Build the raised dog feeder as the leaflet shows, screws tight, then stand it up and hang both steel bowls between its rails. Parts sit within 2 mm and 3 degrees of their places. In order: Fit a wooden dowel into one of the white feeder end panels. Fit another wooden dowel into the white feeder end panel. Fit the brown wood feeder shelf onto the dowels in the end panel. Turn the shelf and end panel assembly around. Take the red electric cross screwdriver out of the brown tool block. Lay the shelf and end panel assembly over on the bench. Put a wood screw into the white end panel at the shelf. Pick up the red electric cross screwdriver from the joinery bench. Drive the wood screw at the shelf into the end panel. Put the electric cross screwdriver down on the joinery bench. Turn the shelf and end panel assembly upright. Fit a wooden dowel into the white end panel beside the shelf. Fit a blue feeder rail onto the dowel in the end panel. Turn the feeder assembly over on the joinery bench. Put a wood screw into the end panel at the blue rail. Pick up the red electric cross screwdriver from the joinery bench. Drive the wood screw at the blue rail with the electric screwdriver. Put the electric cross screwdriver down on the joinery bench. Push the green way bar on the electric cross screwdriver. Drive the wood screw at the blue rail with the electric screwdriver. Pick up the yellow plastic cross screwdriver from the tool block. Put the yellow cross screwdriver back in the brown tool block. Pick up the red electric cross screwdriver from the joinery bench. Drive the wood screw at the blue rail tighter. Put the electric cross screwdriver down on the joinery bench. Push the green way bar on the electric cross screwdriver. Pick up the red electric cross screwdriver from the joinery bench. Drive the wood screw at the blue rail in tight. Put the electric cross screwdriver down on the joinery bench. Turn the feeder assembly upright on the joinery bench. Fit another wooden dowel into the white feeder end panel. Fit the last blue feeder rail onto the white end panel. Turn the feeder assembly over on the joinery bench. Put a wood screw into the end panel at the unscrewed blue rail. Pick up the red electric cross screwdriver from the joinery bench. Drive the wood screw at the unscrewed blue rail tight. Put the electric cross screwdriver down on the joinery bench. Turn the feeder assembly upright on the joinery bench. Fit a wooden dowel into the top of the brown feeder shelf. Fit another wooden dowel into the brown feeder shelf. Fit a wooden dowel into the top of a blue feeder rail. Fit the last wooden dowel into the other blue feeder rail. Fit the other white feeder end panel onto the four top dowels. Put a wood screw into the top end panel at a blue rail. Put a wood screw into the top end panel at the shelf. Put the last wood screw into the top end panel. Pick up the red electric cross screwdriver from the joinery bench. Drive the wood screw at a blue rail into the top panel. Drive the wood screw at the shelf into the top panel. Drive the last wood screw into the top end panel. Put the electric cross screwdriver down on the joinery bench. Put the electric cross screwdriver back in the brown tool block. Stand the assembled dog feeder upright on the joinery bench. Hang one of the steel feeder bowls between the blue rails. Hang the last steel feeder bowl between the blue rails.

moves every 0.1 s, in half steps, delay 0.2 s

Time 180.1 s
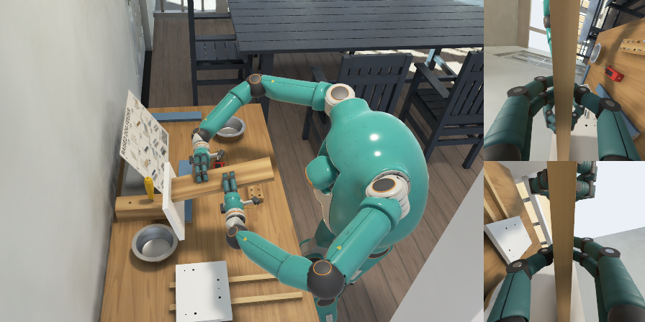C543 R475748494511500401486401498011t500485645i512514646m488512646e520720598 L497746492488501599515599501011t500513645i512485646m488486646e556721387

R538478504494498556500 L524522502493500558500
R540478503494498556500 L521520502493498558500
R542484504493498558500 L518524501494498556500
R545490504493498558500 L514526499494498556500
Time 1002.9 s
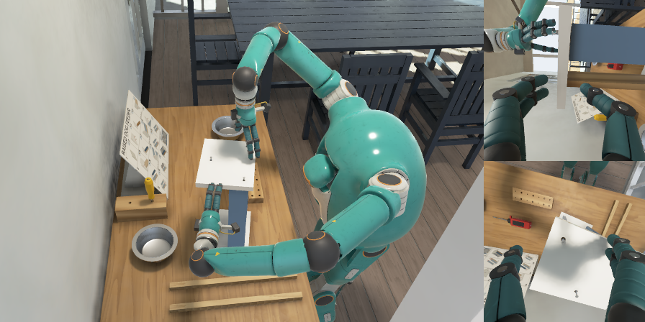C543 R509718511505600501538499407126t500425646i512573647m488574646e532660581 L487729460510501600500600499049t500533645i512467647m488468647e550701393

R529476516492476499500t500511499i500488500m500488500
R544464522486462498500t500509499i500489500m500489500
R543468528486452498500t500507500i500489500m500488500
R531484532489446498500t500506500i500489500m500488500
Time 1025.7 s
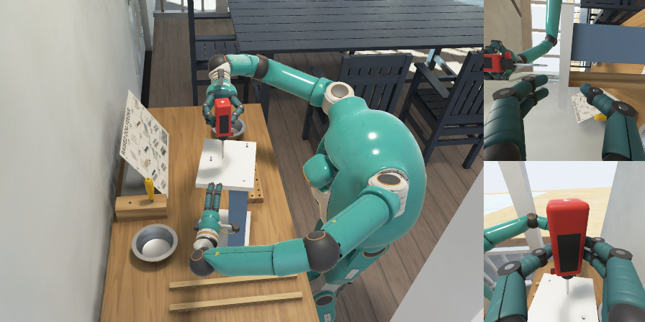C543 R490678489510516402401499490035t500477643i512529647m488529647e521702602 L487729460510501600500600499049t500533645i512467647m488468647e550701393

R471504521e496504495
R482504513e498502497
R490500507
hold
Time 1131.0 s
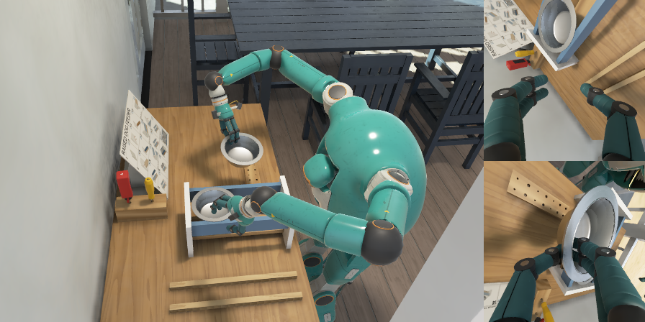C543 R497757555530586459552449432000t500496643i512509646m488510646e540705627 L493743450455581539557559443050t500534645i512467646m488467646e576677383

R534490381516464518500
R537492381515464521500
R537494388514466519500
R532494402513470515500
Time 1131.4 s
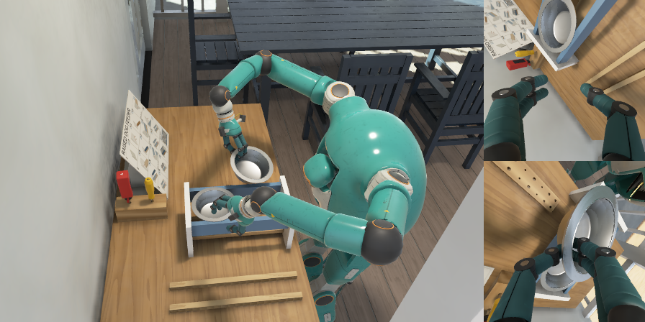C543 R504754530528593476575464444000t500496643i512509646m488510646e527703612 L493743449455581539557559443050t500534645i512467646m488467646e576677383

R523496426511476512500
R516496451506484508500
R510498473502490506500
R505498486
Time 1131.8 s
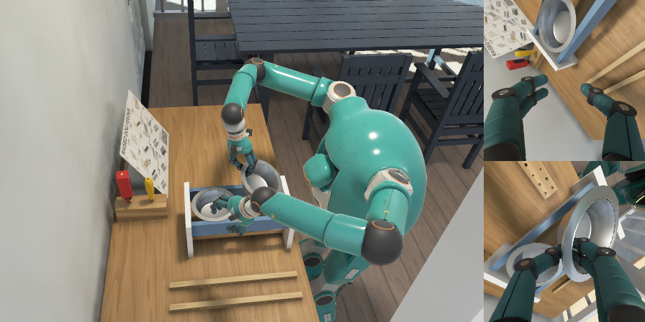C543 R510753511520597490588477459000t500496643i512509646m488510646e517700591 L493743449455581539557559443050t500534645i512467646m488467646e576677383

Rt500528481i500470481m500473484
hold
hold
hold
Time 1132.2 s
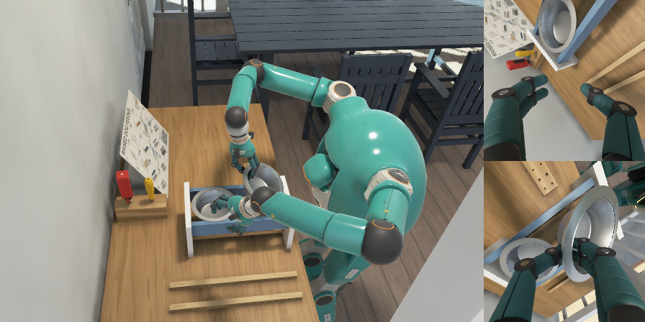C543 R511753508519598491590479461000t500496643i512509646m488510646e516699587 L493743449455581539557559443050t500534645i512467646m488467646e576677383

R500500500502500499500
hold
hold
R500506497
R504514495500498500500
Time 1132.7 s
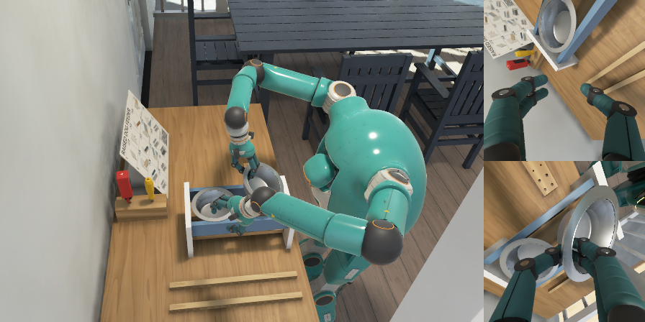C543 R511753508519598492590479461000t500496643i512509646m488510646e516699586 L493743449455581539557559443050t500534645i512467646m488467646e576677383

R506526491
R506534488499498498500
R504540492
R502540496
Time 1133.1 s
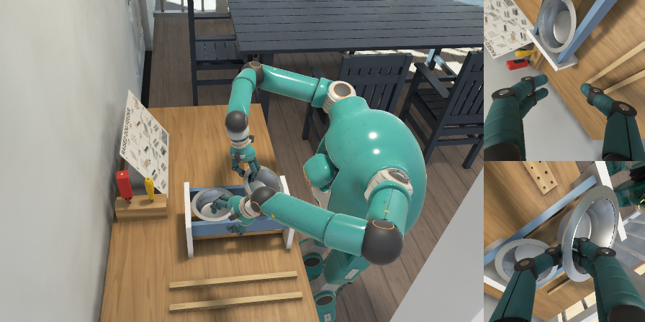C543 R512758506519598492590479462000t500496643i512509646m488510646e515702585 L493743449455581539557559443050t500534645i512467646m488467646e576677383

R502534499t500527482i500469481
R500528500
R500518500
R500510500
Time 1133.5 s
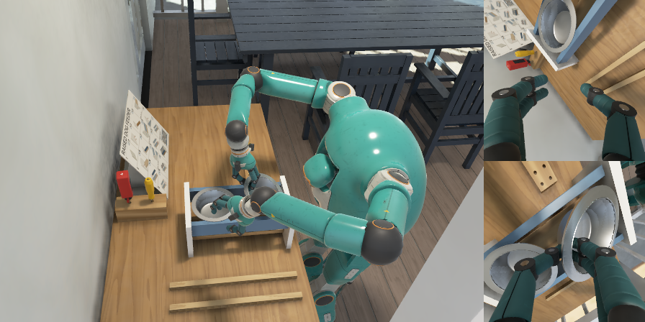C543 R512765506520598492590479462000t500496643i512509646m488510646e515705584 L493743450455581539557559443050t500534645i512467646m488467646e576677383

hold
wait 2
R500502500t500523487i500473484m500476487
R500506500t500517491i500477487m500480489
R500514503t500512494i500481490m500484492
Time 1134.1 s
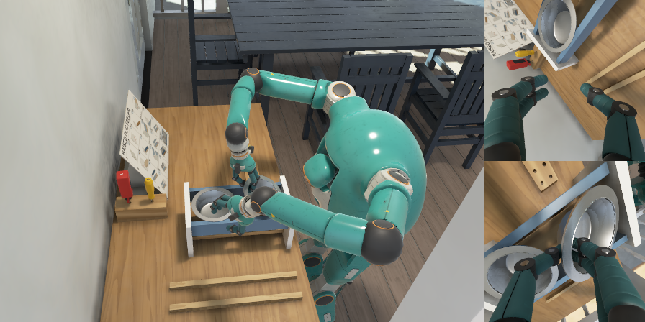C543 R512767506520598492590479462000t500496643i512509646m488510646e515707584 L493743449455581539557559443050t500534645i512467646m488467646e576677383

R498518504t500507498i500486493m500489495
R498520504t500504499i500489495m500492497
R498520504t500504499i500491495m500494497
R498522504t500503499i500492497m500495498
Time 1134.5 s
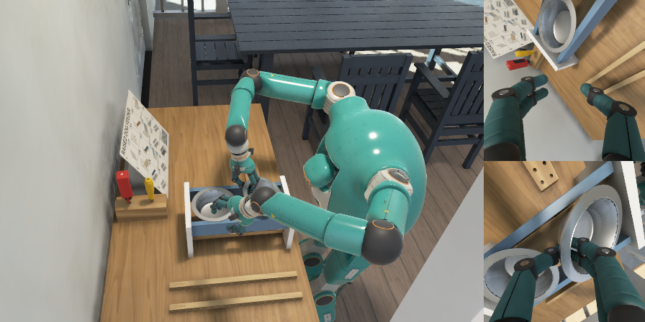C543 R512770506520598492590479462000t500494644i512509646m488510646e515708585 L493743449455581539557559443050t500534645i512467646m488467646e576677383

R497522502i500493497m500496498
R498522501t500503499i500495498m500496498
R498522501i500496498m500497498e497504500
R500522503t500503499i500497499
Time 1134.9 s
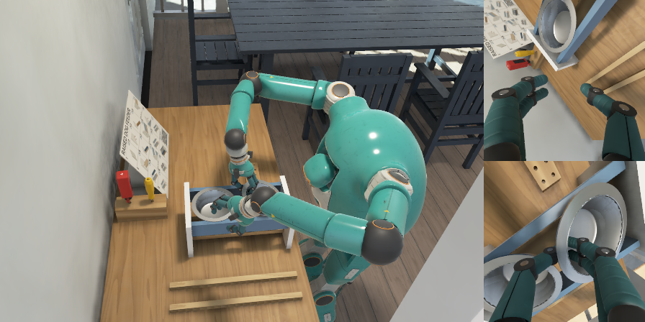C543 R512775507520598492590479462000t500492645i512508646m488510646e515711585 L493743450455581539557559443050t500534645i512467646m488467646e576677383

R500522503m500498499
R498520501501500502500
R500522500
R500516500
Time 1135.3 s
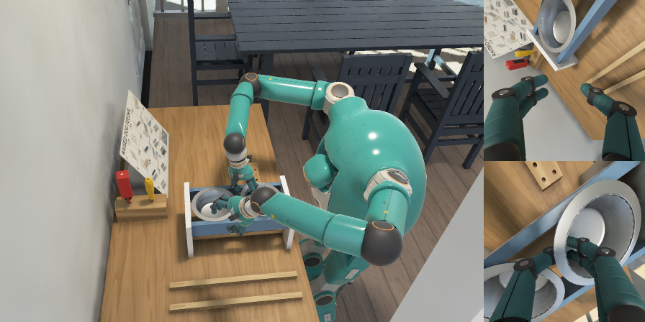C543 R512779507520598492590478462001t500492646i512508646m488511645e514712585 L493743449455581539557559443050t500534645i512467646m488467646e576677383

R498510501
hold
hold
hold
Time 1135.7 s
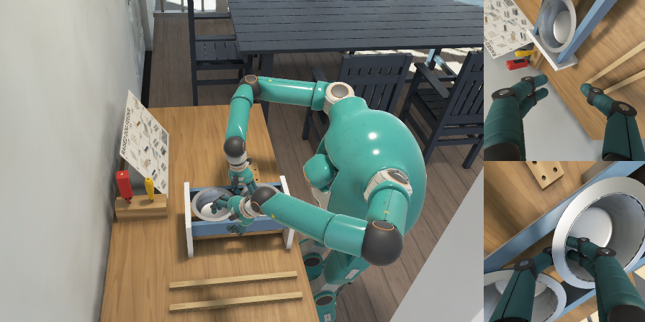C543 R512783507520598492590479462001t500492646i512509646m488511645e514714585 L493743449455581539557559443050t500534645i512467646m488467646e576677383

R500502500
R499502498
R498504497
R498504494i500496498m500498500
R498504494
R499502496
